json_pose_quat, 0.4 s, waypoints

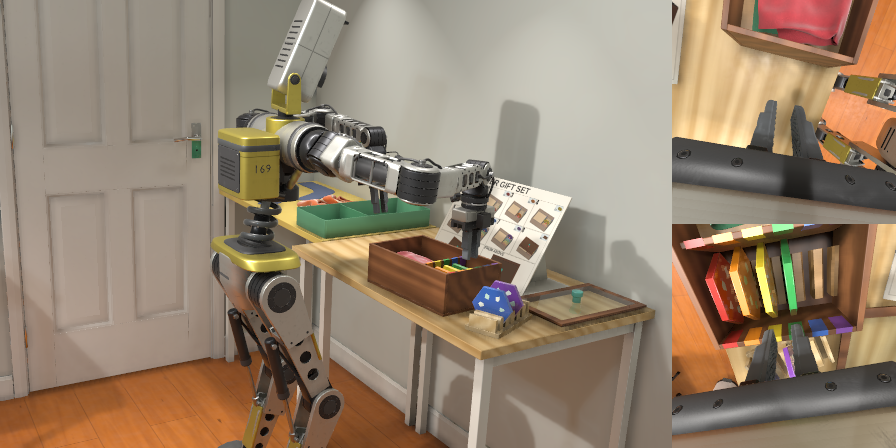R 359 -407 145, 0 0 -100, 99 13 0, 18. L 338 -38 182, 0 -26 -97, -100 -6 1, 18. Base. Camera -922 -1793 686, 52 82 -25, 85 -53 4
{"right": {"position": [0.359, -0.407, 0.145], "rotation": [0.001, 0.660, 0.751, -0.001], "gripper": 0.018}, "left": {"position": [0.338, -0.038, 0.182], "rotation": [0.093, 0.721, -0.681, 0.091], "gripper": 0.018}, "base": [0.000, 0.000, 0.000]}

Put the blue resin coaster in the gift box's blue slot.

{"right": {"position": [0.327, -0.516, 0.145], "rotation": [0.001, 0.598, 0.801, 0.000]}, "left": {"position": [0.338, -0.038, 0.183]}}
